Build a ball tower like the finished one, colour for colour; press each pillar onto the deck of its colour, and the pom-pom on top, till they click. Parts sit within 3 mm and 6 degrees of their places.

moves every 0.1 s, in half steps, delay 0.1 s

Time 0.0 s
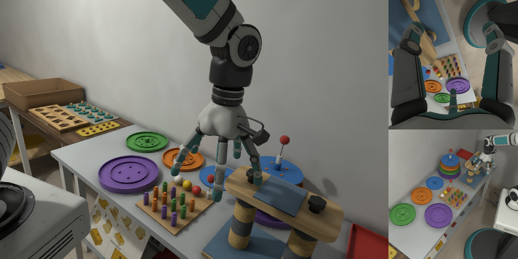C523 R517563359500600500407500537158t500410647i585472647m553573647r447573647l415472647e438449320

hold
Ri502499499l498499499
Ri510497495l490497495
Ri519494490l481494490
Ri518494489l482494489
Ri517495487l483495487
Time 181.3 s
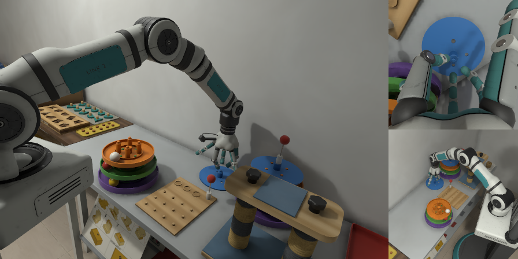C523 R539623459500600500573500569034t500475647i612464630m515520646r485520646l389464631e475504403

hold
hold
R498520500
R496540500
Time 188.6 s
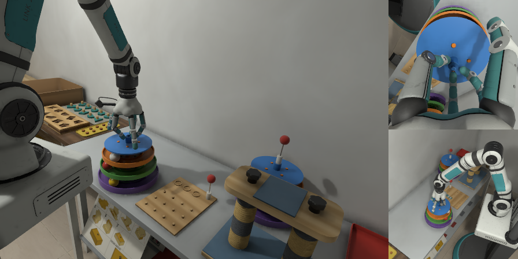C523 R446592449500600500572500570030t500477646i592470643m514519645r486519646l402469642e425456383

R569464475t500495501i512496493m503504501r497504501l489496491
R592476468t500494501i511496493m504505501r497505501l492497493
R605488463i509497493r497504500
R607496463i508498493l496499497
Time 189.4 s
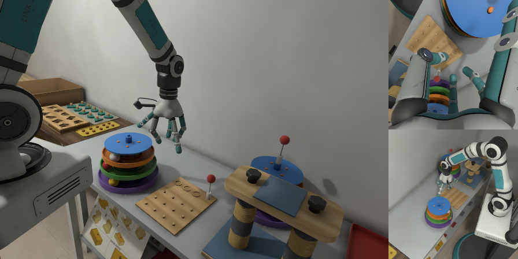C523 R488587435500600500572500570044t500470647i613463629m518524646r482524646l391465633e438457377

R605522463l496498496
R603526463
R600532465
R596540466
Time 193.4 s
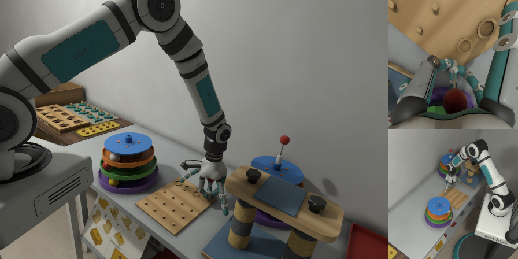C523 R524632422500600500572500570013t500487646i606466635m509512646r491512646l395465635e474487389

Ri494502504l506502504
R498496498i494502504l506502504
R498488498i494502504m491487490l506503504
R498474500i494502504r510487490l506503504
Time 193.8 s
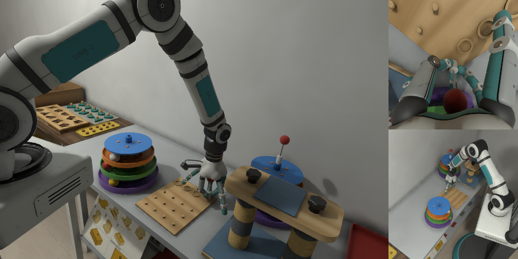C523 R524632422500600500572500570013t500487645i599468640m509512646r491512646l401467640e474487389

R494450501l507502504
R488428503i498500501r510486490
R473410507500498500500t500518488m490486490l504501502
R457404511
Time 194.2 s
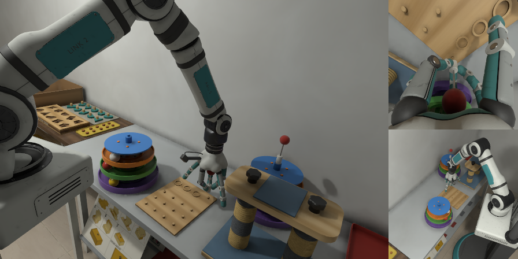C523 R523620423501600500571499570013t500487646i594470644m509512646r492512646l409470644e467477385

R440408518500498500500t500519487i499500500m489485489r511485488
R427418524500496502500t500522485m488483487r512483486
R417428527500496502500t500524482m486481485r513481484
R412436529500496502500t500526481i498501501m485480484r514480483
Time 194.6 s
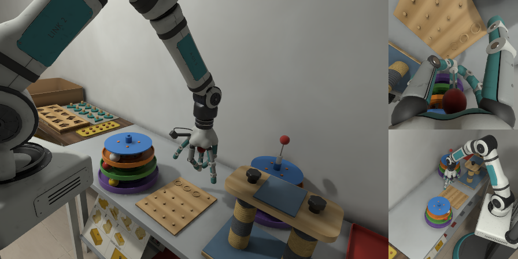C523 R509601428500600500570499572012t500487645i593470644m509512645r492512645l410471645e452464381

R408442528i497501501
R404448530500496500500r514479483
R400456531
R400462531500496502500
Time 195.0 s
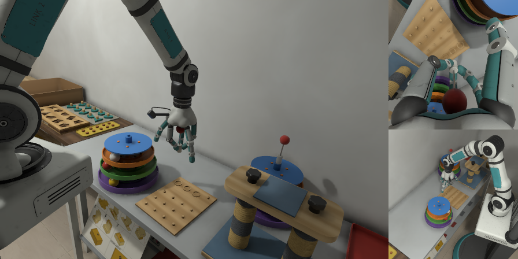C523 R489589435501600500568499574012t500488645i590471645m509512645r492512645l410471645e437457377

R400466531
R398470531500496502500
R396478531
R398484533502496502500
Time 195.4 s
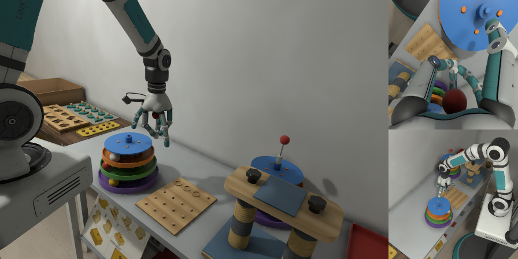C523 R466582442501600500566500575012t500488645i590471645m508512645r492512645l410471645e427453374

R404494530
R419504527
R446514518
R475518507t500523483i499501501m487482486r513481485l501501500
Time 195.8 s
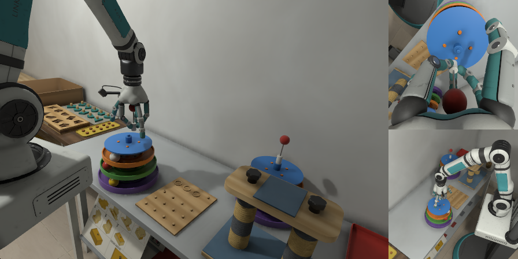C523 R447582449501600500565500576012t500488645i590471645m508512645r492512645l410471645e423453376

R492512499t500521486m488484488r512483487
Rt500518488m490486490r510485489l501500500
hold
Rm489486490
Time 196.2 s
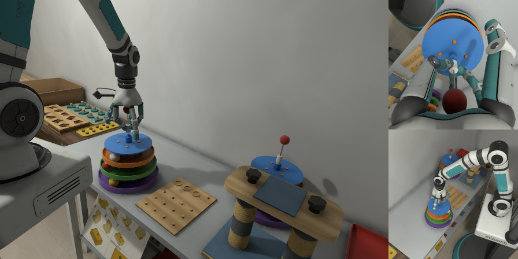C523 R445584450500600500565500576012t500487645i589471646m509512646r491512646l412471645e423453377

R502498498
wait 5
R502498496
R504498496
hold
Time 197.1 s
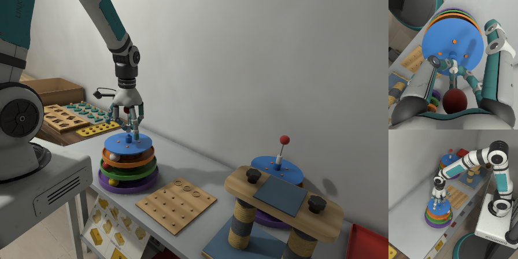C523 R445584450500600500565500576012t500487645i589471646m509512646r491512646l412471645e423453377

hold
hold
R500508496
R503516494
R502518496
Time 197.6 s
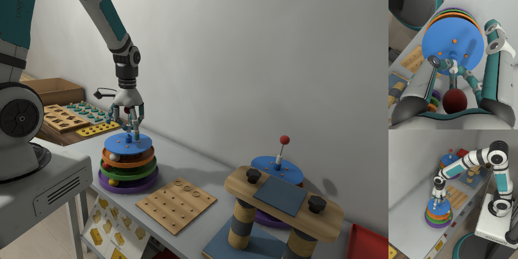C523 R445586449500600500565500576012t500487645i589471646m509512646r491512646l412471645e423454378

R502514496
R500510496
R500510496l499500500
hold
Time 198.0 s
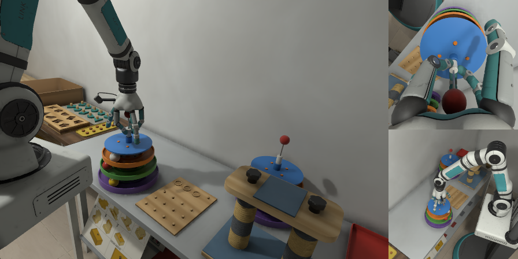C523 R446589449500600500565500576012t500487645i589471646m509512646r491512646l412471645e424455380

Rt500521486m488484487r512483487
Rt500523483m486482485r513481485
Rt500526481m485480483r514480483
R502504496r515479483
R502512496t499526480
R502520496r515479482
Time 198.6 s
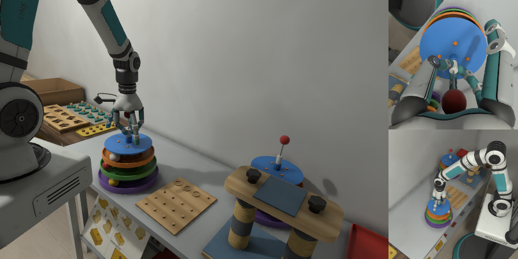C523 R446589449500600501565499576012t500488645i589471646m508512645r492512645l411471645e424455380

R502530496m485480483
R502536496t500528478m484478482
R502536496498500500500t500531475m483476480r517477480
Rt500533472m482475477r518475477
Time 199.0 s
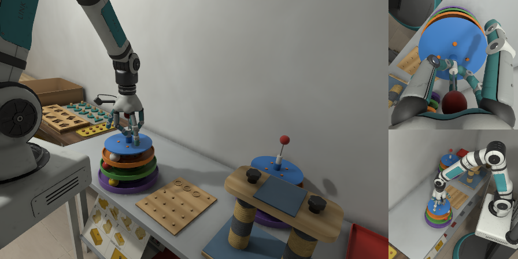C523 R445590449500600502565499576011t500488644i589471646m508511644r492511644l411471645e424455381

Rm481474477
Rt500533472
hold
R502524496
R502512496
R502500496
